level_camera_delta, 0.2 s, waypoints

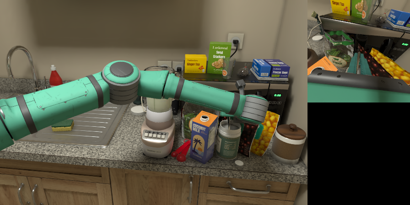R 302 435 837, 7 47 88, 100 -1 -8, 12. Camera 618, 0 43 90, 100 1 0

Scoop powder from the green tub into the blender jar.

R501480511491503499488
